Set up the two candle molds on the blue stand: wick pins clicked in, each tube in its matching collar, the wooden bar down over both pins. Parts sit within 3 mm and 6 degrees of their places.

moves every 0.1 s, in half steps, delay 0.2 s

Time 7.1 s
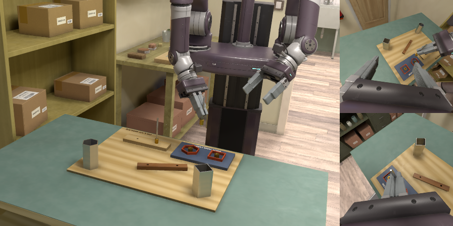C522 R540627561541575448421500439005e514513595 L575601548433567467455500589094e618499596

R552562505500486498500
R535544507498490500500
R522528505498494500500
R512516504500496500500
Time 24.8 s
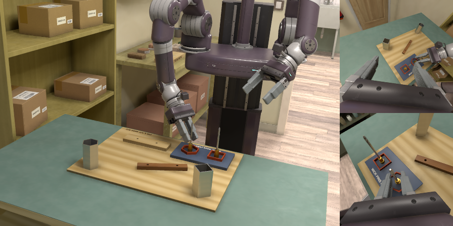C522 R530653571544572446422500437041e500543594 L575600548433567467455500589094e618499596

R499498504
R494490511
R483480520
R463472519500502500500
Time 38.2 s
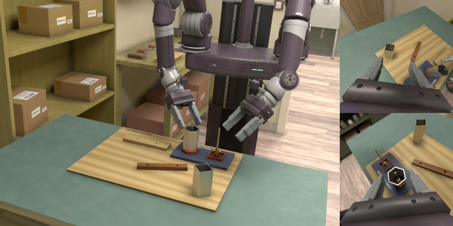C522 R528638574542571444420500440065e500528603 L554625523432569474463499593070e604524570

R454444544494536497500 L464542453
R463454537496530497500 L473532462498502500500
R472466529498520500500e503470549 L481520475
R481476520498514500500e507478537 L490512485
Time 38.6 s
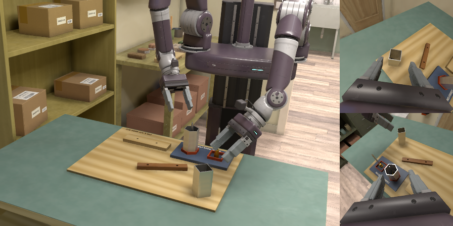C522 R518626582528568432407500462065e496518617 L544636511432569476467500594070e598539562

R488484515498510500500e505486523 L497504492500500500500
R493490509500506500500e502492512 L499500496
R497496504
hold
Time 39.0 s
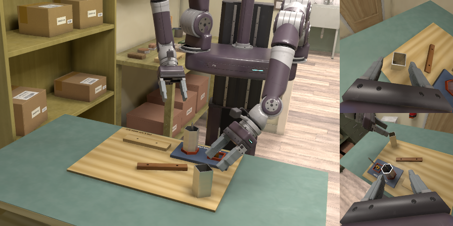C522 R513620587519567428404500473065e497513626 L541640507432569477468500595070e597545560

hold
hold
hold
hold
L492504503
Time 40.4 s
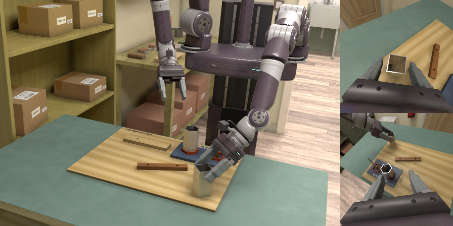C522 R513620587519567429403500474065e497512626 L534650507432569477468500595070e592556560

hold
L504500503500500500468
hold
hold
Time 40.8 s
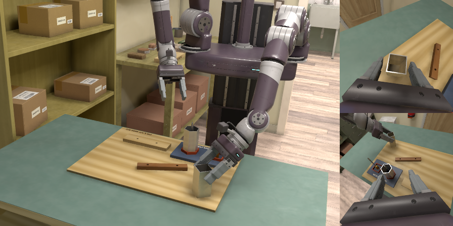C522 R513620587519567429403500474065e497512626 L533651507432569477468500595070e592557560

hold
L502492502
L502482502
L503468506
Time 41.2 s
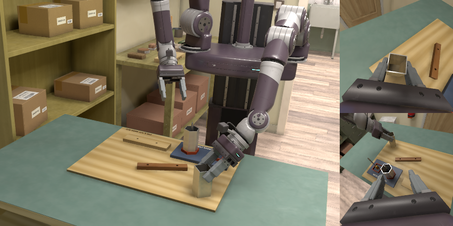C522 R513620587519567429403500474065e497512626 L534651507432569477468500595047e592557560

L506452515
L510442532500508500500
L515444554500520500500
L519446569500528500500
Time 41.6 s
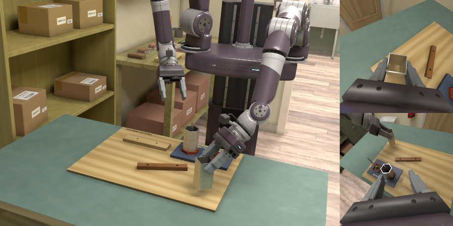C522 R513620587519567429403500474065e497512626 L534644509432569477468500595047e592550561

L522442578500530500500
L523440582502530500500
L523442584502530500500
L523444584502532500500
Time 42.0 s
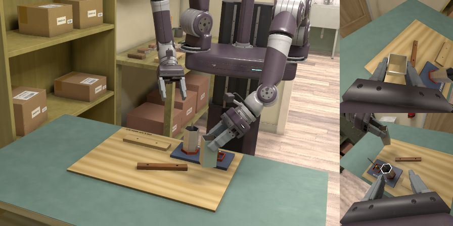C522 R513620587519567429403500474065e497512626 L538632524429569489486501599047e596536565

L523444582502532500500
L524450580502532500500
L524460578502532500500
L524470578502530500500
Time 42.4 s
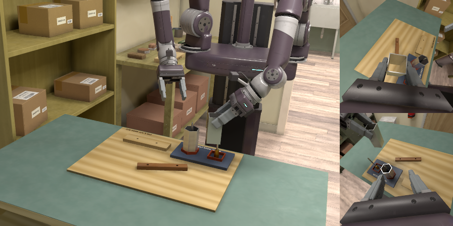C522 R513620587519567429403500474065e497512626 L543620541428569505508501600047e599522571

L526476580502528500500
L523482572500524500500
L517490555500518500500
L511496536502512500500
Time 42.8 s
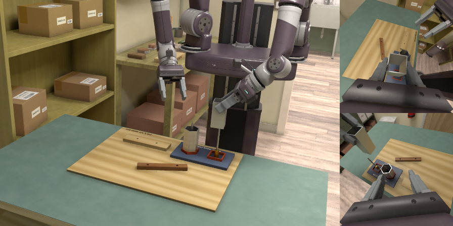C522 R513620587519567429403500474065e497512626 L548614557431569520528500596047e602514576

L507498521502508500500
L505498511
hold
hold
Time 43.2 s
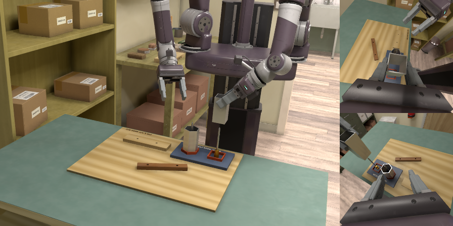C522 R513620587519567429403500474065e497512626 L550613563433569526536500593047e603512578

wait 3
L502510500498502500500
L504524497
L504542497
L502558500
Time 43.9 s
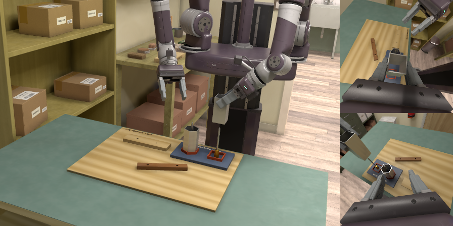C522 R513620587519567429403500474065e497512626 L550614564433569526536500593047e603512578

L502570502
L502572500
L504572501
L504568503
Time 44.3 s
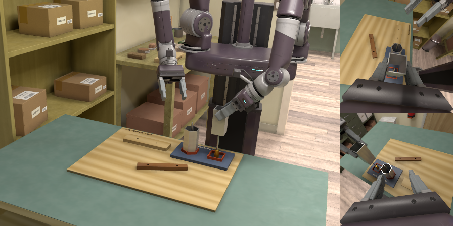C522 R513620587519567429403500474065e497512626 L551626563433569527537500593047e601522573

L502552502
L502534500
L502520502
L502510502
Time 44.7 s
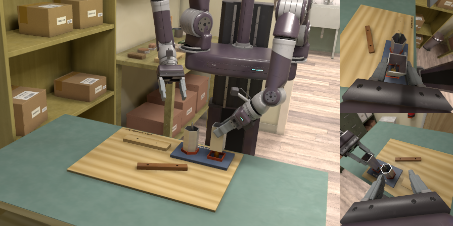C522 R513620587519567429403500474065e497512626 L551641563433569527537500593047e599535568

hold
hold
hold
hold
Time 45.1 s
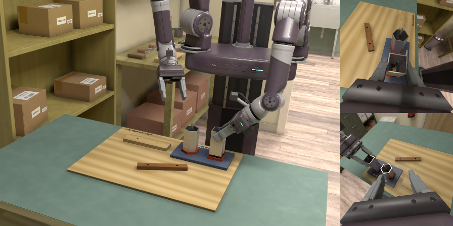C522 R513620587519567429403500474065e497512626 L551644563433570526537500593047e598537567

hold
L502500502
L504504503
L504508503
L502510502
L502510502
L502508502
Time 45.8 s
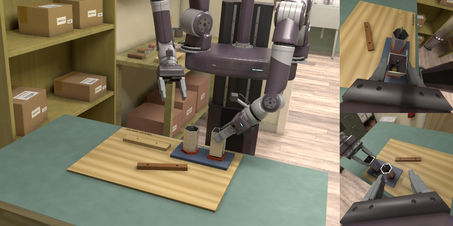C522 R513620587519567429403500474065e497512626 L551645563433569526537500593047e598539567

L502508502
L502510502
hold
L502502500
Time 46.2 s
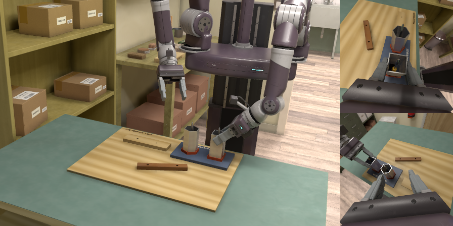C522 R513620587519567429403500474065e497512626 L551647563433570526537500593047e598541566

hold
hold
L502500502500500502518
hold
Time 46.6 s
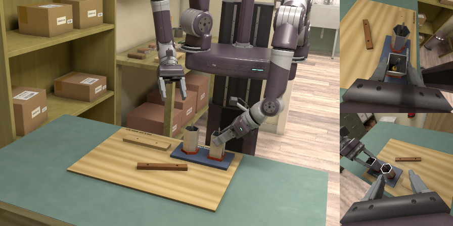C522 R513620587519567429403500474065e497512626 L551648563433569526537500593047e598542566

L502498502
hold
L502496502
L502494502
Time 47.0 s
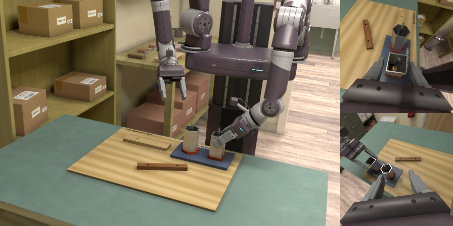C522 R513620587519567429403500474065e497512626 L551648563433569527537500593065e598542566

L504486501
L504474499
L501452496
L491434491500496500500
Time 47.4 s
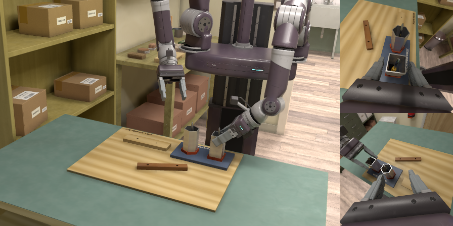C522 R513620587519567429403500474065e497512626 L551647563433569526537500593065e599541566

L468426484500490500500
L447430475500486500500
L428462466500482500500
L420502463500478502500
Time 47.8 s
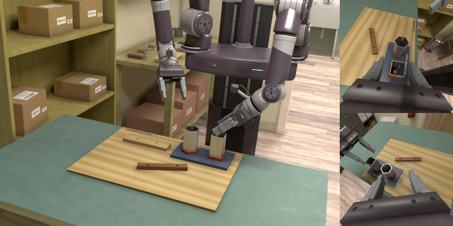C522 R513620587519567429403500474065e497512626 L548634561432569524533500594065e598530570

L422534463502478502500
L426552464500478502500
L428562464500478502500
L432562467500480502500
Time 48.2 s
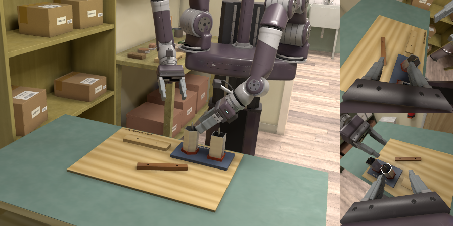C522 R513620587519567429403500474065e497512626 L531633553429569514519500598065e590531572

L438558469498480502500
L443552472498482502500
L458538480498486500500
L474526486498490500500
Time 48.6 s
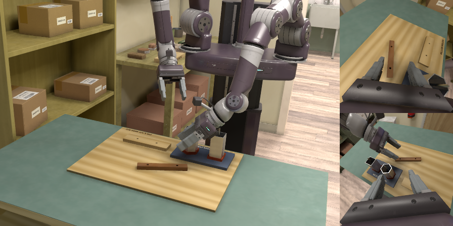C522 R513620587519567429403500474065e497512626 L516646545427569504505499600065e580547571

L487516490
L495508495500496502500
L498502500
hold
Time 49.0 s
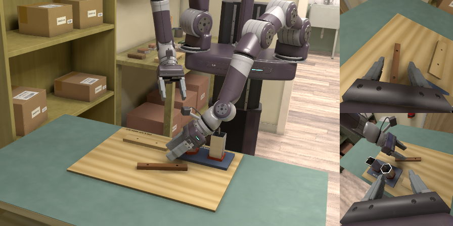C522 R513620587519567429403500474065e497512626 L508653542428569498497500600065e576555572

hold
L502500500
hold
hold
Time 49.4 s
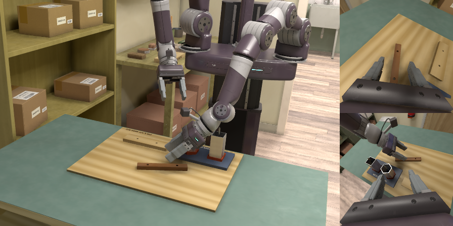C522 R513620587519567429403500474065e497512626 L508653542427568498496500600065e576556572

hold
L497506504498500498485
L489518505
L481530504500498498500
L479538503500498498500
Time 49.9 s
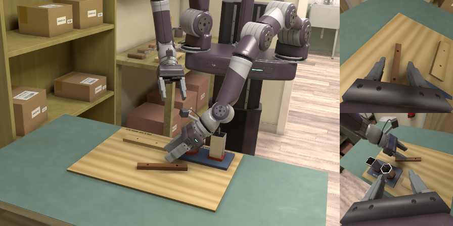C522 R513620587519567429403500474065e497512626 L507655542428569497496500600050e575557572

L483536504
L490528501
L496518499
L500510502
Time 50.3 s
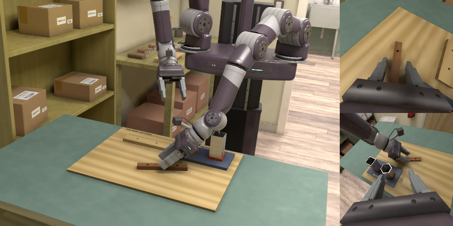C522 R513620587519567429403500474065e497512626 L503663542429570497496500600050e573565573

L500502502
L502500502
hold
hold
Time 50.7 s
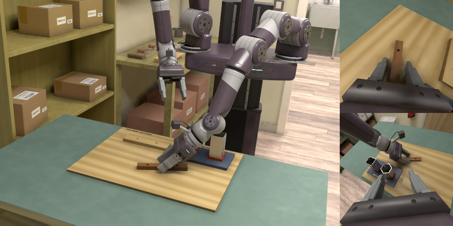C522 R513620587519567429403500474065e497512626 L502665542429570497496500600050e572568574

L502498500500500500468
hold
hold
hold
L502496502
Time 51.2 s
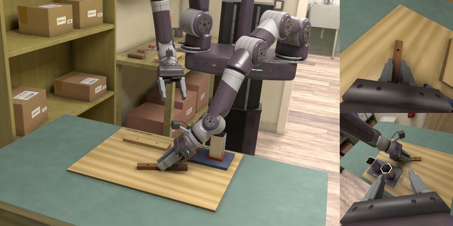C522 R513620587519567429403500474065e497512626 L502665542429570497496500600023e572569574

L502486502500500500494
L504474503
L507456505500502500500
L515440508498504500500
L530426514498510498500
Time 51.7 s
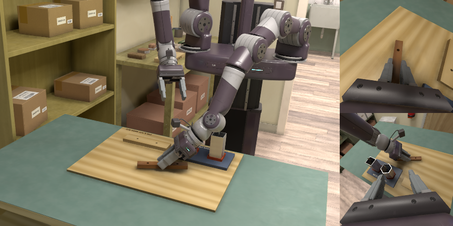C522 R513620587519567429403500474065e497512626 L502663542429570497495500600023e572566574

L545420522501518496500
L558422532501522496500
L565428541501522496500
L566436549500524498500
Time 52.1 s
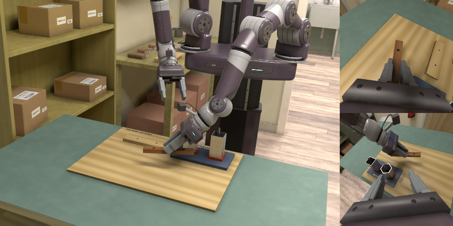C522 R513620587519567429403500474065e497512626 L508648545430571501502501600023e575550573

L569442556502524498500
L570450564502522498500
L568458566504522501500
L564470565504520503500
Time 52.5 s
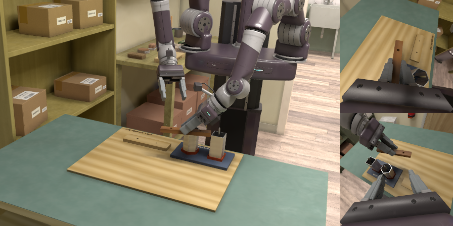C522 R513620587519567429403500474065e497512626 L522634554432572512518502598023e583532575

Re502500500 L558480560504518503500e524470503
L544488550504514503500
L531494537502510502500
L519500523502506500500
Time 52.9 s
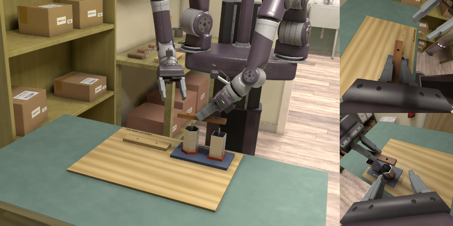C522 R513620587519567429403500474065e497512626 L535627567433571522532500595023e590523578

L510498513
L505498507500502500500
L504498503
hold
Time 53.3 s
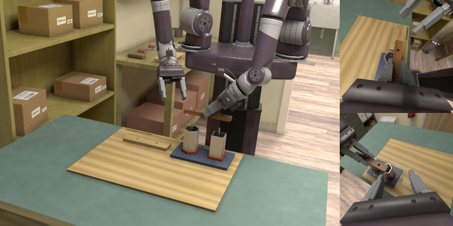C522 R513620587519567429403500474065e497512626 L540627573434570526536499593023e592521578

hold
hold
L501504492502500502500
L498512484
L499518480
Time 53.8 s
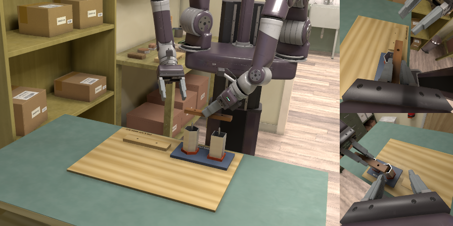C522 R513620587519567429403500474065e497512626 L540627573434570527537500593023e592521578

L499520480500500502500
L500516488
L501512496
L502508500
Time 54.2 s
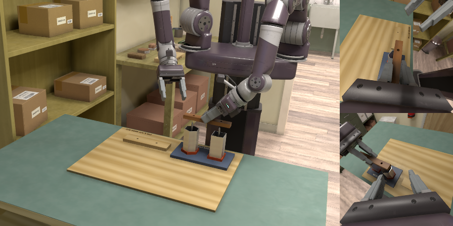C522 R513620587519567429403500474065e497512626 L539631568433569528537499593023e592526574

L502510502
L502512502
L504514501
L504516501
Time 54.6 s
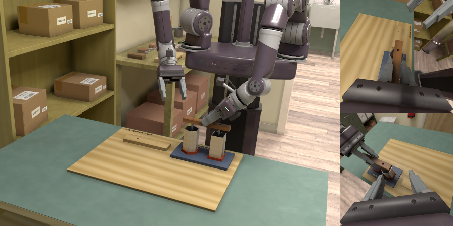C522 R513620587519567429403500474065e497512626 L538634568433569527537499593023e591529573

L504516501
L504514501
L506512503
L506512503
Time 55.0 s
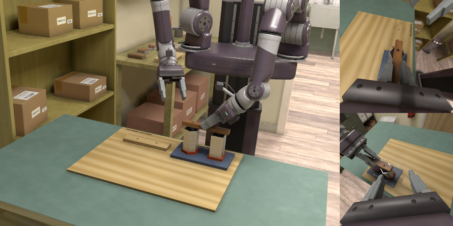C522 R513620587519567429403500474065e497512626 L538637568433569527537499593023e590532572

L504510501
hold
hold
hold
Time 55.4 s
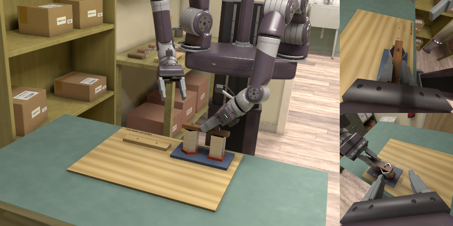C522 R513620587519567429403500474065e497512626 L538639568433569527537499593023e590534572

L504502501500500500540
L504500501500500500540
L504498501500500500540
L502496500500500500535
L502496502
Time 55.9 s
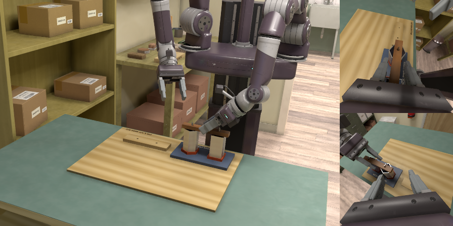C522 R513620587519567429403500474065e497512626 L539640568433569527537499593059e590534571

L502494502
L504488503
L506478501
L512460500
